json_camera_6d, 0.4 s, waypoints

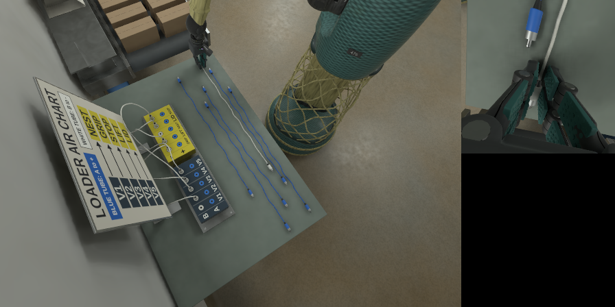R -153 -465 1195, -4 34 94, -87 45 -20, 12. Base. Camera 1809, 4 -34 -94
{"arm": {"position": [-0.153, -0.465, 1.195], "rotation": [0.495, 0.825, -0.273, -0.868, 0.454, -0.201], "gripper": 0.012}, "base": [0.000, 0.000, 0.000]}

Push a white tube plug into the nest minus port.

{"arm": {"position": [-0.152, -0.471, 1.176], "rotation": [0.487, 0.830, -0.271, -0.872, 0.444, -0.207], "gripper": 0.000}, "base": [0.000, 0.000, 0.000]}
